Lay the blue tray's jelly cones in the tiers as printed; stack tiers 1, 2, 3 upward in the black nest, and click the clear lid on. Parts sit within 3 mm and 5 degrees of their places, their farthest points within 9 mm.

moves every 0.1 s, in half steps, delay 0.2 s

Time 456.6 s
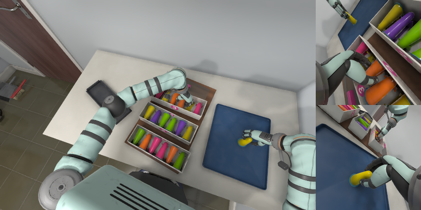C565 R594673283500600500430500571021t513523604i518556605m503556605e600658203 L522678336477597513411474539037t512486604i518437605m504437605e447630311

Rt500505498i500498499m500498499
Rt501510497i500495498m500497498
Rt501512497i500493498m500496498
hold
hold
Rt500510497
hold
Ri499495499
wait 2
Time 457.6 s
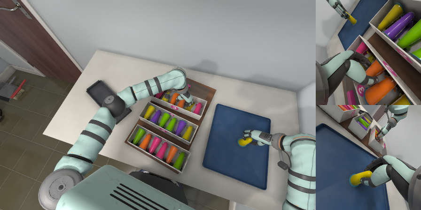C565 R594673283500600500430500571017t513525604i518555605m503555605e600658203 L522678336477597513411474539036t512486604i518437605m504437605e447630311

hold
hold
R497490499 L500488496
R497478497503500501500 L502474495
R492460497505500502500 L504454494
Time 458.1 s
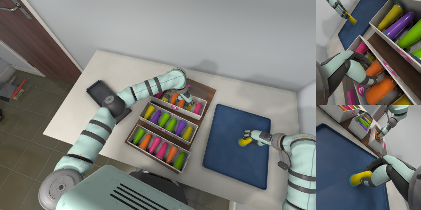C565 R594673283500600500430500571017t513525604i518555605m503555605e600658203 L523677336477597513411474539036t512486604i518437605m504437605e447630311

R484442499509500505500 L506436493499498498500
R475426498515500508500e509486505 L509426491494496496500
R468416497519500513500e505492506 L513428490489492494500
R462414500523500516500e502496508 L518438487484486490500
R459412501525500517500e500498509 L523448487479482488500
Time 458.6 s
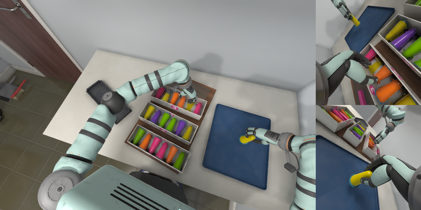C565 R589657283493599511430488571017t513525604i518555605m503555605e602654203 L526661334479598508410478537036t512486604i518437605m504437605e449622312

R458412500525500517500e498502514 L526456484476480487500
R457414498525500517500e498504519 L527460483475478485500
R458414500525500517500e497504521 L527462483475478483500
R458414500525500517500e495502527 L527462483475478483500
R458414500525500517500e495502531 L527462481475480485500
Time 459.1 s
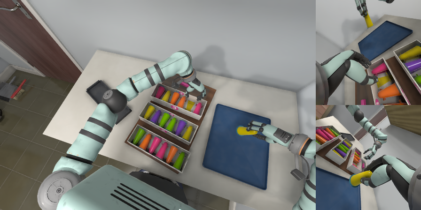C565 R577633284479592534435461565017t513525604i518555605m503555605e602654206 L534650329493598483402497521036t512486604i518437605m504437605e451619311

R457416498525500517500e494504536 L527464481475480485500
R458416500527498516500 L527464483473478484500
R456416501527498516500 L526464484475478483500
R461424501523500516500 L523468483478480486500
R467436500519500513500 L519472484482484489500
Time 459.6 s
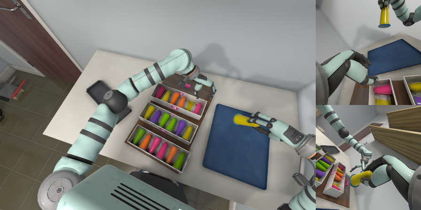C565 R566610285466576555442437552017t513525604i518555605m503555605e602653215 L543640324513591460401514500036t512486604i518437605m504437605e451620311

R475454498515500508500e490502531 L512478488487490491500
R484472499510500507500 L506486493491494495500
R491484500 L502492495497496497500
L498496496499498498500
L497498497
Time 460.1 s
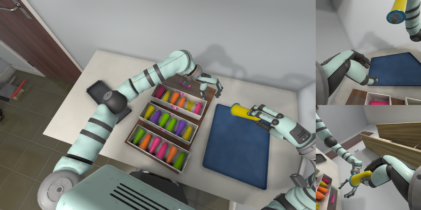C565 R560599286460567563448427544017t513525604i518555605m503555605e600652221 L547635322522585452403519488036t512486604i518437605m504437605e451621311

hold
hold
R495502504502502499500 L498486496497498499500t501500500i500499500m500498500
R492508517503504497500 L500472496494496501500
R486520535503510492500 L503448492487494501500
R482530550502516490500 L506428489481492502500
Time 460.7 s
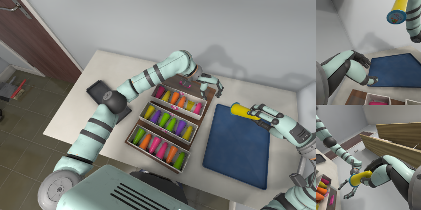C565 R560600287461566564448427544017t513525604i518555605m503555605e600653222 L548634321523584451403519487037t512486604i518436605m504436605e451620311

R479536558503518488500e469526534 L510418484478488504500
R477538559503516488500e465530538 L511420477478488504500
R480530547504514489500 L512446473482490504500
R487520533503510492500 L511476471487494501500
R491508518503506497500 L508492474493498499500
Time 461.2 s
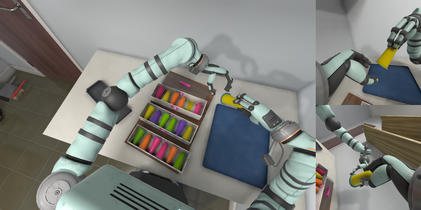C565 R556609302476568569447431550017t513525604i518555605m503555605e593659229 L551615317525575439404512475038t513486604i518436605m504435605e455610309

R494502507 L504502480496498500500
L501504488
hold
L497498497
R497496499499500498500
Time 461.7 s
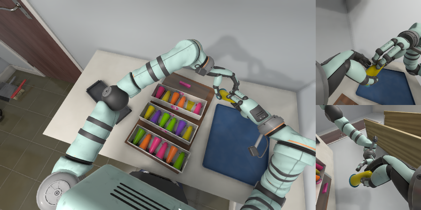C565 R555612305481567571447432550017t513525604i518555605m503555605e591660231 L553615313527571435405510472038t513486604i518436605m504435605e455611310

hold
hold
L498498496t500497500i500502500m500503500
Lt500495500i500507500m500505500
Lt500495500i500504500m500505500
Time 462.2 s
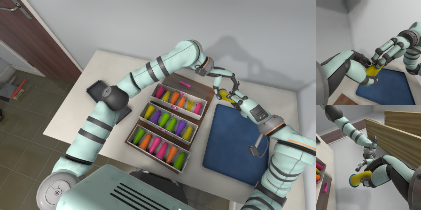C565 R555612306481568571447432551017t513525604i518555605m503555605e591660231 L553615312527571435405510472037t513486604i518436605m504436605e455611310

Lt500495500i500504500m500505500
R497496497 Lt500496500i500504500m500505500
Lt500496500
Rt501507498i500496499m500497499 Lt500499499i500499500m500501499
Rt500502500i500499500m500499500 Lt500494499i500501500m500501499
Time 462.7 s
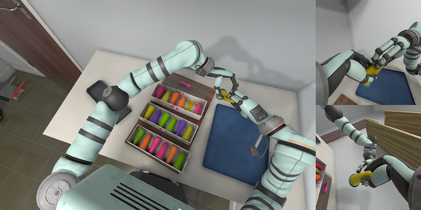C565 R555612305481568571447432551017t513525604i518555605m503555605e591660231 L553615312527571435405510472025t513480605i518443605m504442606e455611310

R497494499t500499500i500501500m500501500 L497496497t501489498i500505499m500503499
Rt500499500i500501500m500501500 Lt501488497i500506498
Rt500499500i500502500m500502500 Lt501488497i500507498m500506498
Rt500498500i500503500m500503500 Li500507498m500507498
R497496497t500494500i500506500m500506500
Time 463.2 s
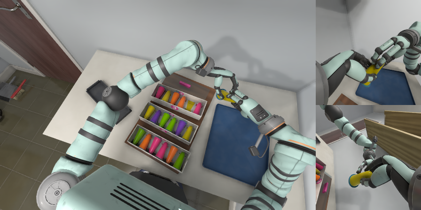C565 R555612305481568571447432551021t513523604i518557605m503557605e592660231 L553615312527571435405510472023t513478604i518443605m504442605e455611310

R499492494t500492500i500507500m500507500
R501488488t500493500m501506500
R503482479498502501500 L496498500502502499500
R506480471496504502500 L494502501504504500500
R510492469492508502500 L489514505508506498500
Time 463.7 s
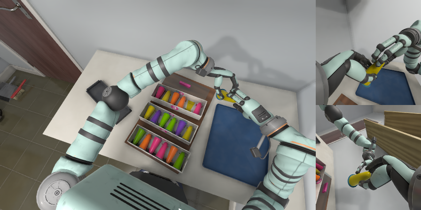C565 R556610303481568571448432552037t513515604i518564605m503565606e594658229 L553615312526572436404511473023t513478604i518443605m503443605e455611309

R515508471485512500500 L485526509514512498500
R520522477478518501500e522486466 L478538515519516498500
R522532481475522503500e519486465 L475544518523520498500
R520540482473524504500e520484462 L474548521527522496500
R523544483470524503500e520480462 L474550521527522496500
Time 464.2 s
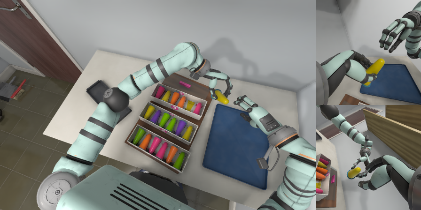C565 R561614296489578561457441568038t513515604i518564605m504565606e600653220 L549624316520580444402515487023t513478604i518443605m503443605e454615310

R523542483470524503500 L473550522527522496500
R523542483473524504500 L473550519527522496500
R523544483473524504500 L473552519526522499500
R524544485470524503500 L473550519526522499500
R524544485470524503500e514470478 L472552520527522496500
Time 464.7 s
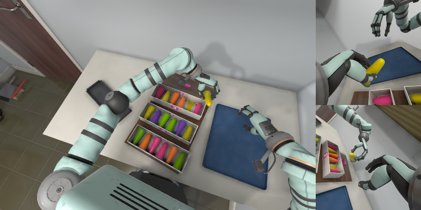C565 R569628291498592540478461589038t513515604i518564605m504565606e605647209 L543639323513592462402519512023t513478604i518443605m503443605e453621310

R524544485470524503500e511474482 L472552520527522496500
R524544485470524503500e510472484 L472552520527522496500
R524542485472524502500 L473548519527522496500
R522538485475522503500 L474544516523520498500
R518532487479518503500 L478538515520518500500e496510500
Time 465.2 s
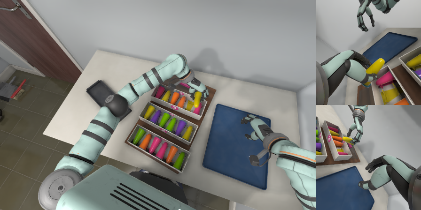C565 R576641286501599513500487599038t513515604i518564605m504565606e608638203 L536655330511598484408516537023t513478604i518443605m503443605e450629310

R513522490485514500500 L485526509515512500500e498504501
R506510493491508500500 L489512505508506498500t499488497
R500502496 L494504501504504500500
hold
R499496498500500500500
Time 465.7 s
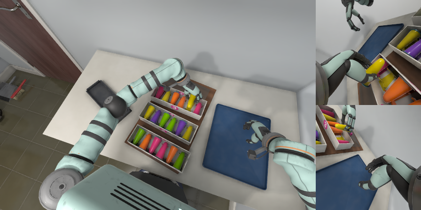C565 R579647284500600501511499599038t513515604i518564605m504565606e609634201 L532662333510599495413511548023t513478604i518443605m503443605e448631310

hold
R497496499
hold
L497498497
L497504497501500497500
L497514499505500496500
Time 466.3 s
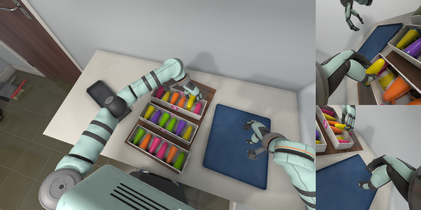C565 R580647284500600501511499599038t513515604i518564605m504565606e609634201 L533662333510599495413511548023t512478604i518443605m503443605e448631310

L499530498505500497500
L498546496505500497500
L497550497
L497546497504500498500
L497534497
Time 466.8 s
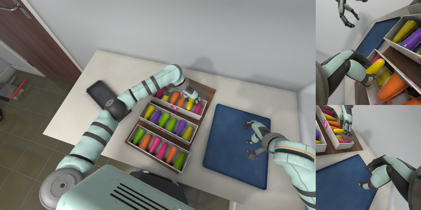C565 R580647284500600501511499599038t513515604i518564605m504565606e609634201 L533673333512599499413511548023t512478604i518443605m503443605e447637309

L497520497
L497506497
L497500499
L497498499
Lt501488497i499506499
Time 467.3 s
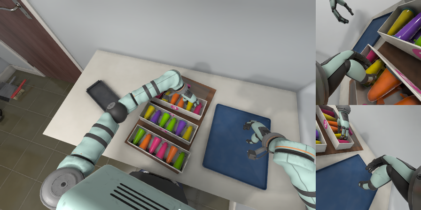C565 R580647284500600501511499599038t513515604i518564605m504565606e609634201 L533678333513599500413511548023t512478604i518443605m503442605e447640308

hold
hold
Lt499507500i500497500m500496500
Lt499508500m500497499
Lt499509500i501497500m500497499
Li501497500m500496500
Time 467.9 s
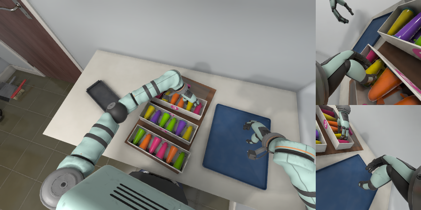C565 R580647284500600501511499599038t513515604i518564605m504565606e609634201 L533678333512599500413511548029t512482604i518441605m503440605e447640308

Lt499500500i500497500m500498501
Lt500498500
Lt501496500
Lt501497500
Lt500499500
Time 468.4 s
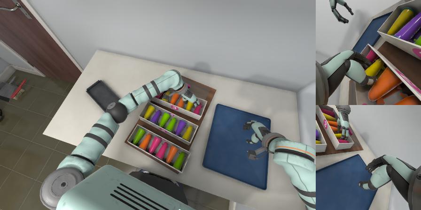C565 R580647284500600501511499599038t513515604i518564605m504565606e609634201 L533678333512599500413511548033t512483604i518438605m503438606e447640308

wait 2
L497494497
L497490497
L495478498
L495464498
L495446498
L495432498
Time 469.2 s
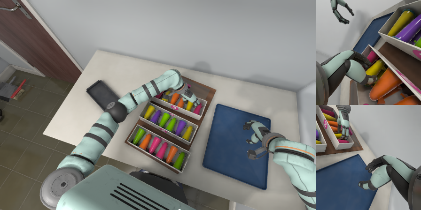C565 R580647284500600501511499599038t513515604i518564605m504565606e609634201 L532676333513599500413511548032t512483604i518438605m503438606e446639309

L495440498
L495454498
L496472500
L497484499
hold
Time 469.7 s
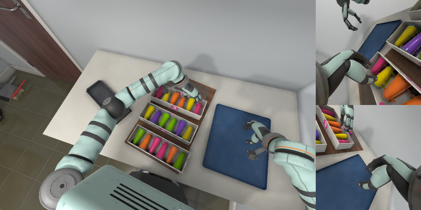C565 R580647284500600501511499599038t513515604i518564605m504565606e609634201 L532662333512599500413511548032t512483604i518438605m503438606e445632311

hold
hold
L488498499498498501500t501499500m500501499
L478500501496496502500t501494499i500503500m500503499
L465504505495494503500t501499500i500500501m500501500
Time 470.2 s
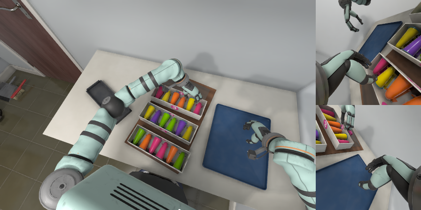C565 R580647284500600501511499599038t513515604i518564605m504565606e609634201 L531661333512599499413511548032t512483604i518438605m503438605e444632311

L456506509493492503500t501495500i500503500m500502500
L461508507492492502500t500502500i500501500m500500501
L470510503494494501500t500502500i500501500
L481510502m500499500
L491508500498500501500
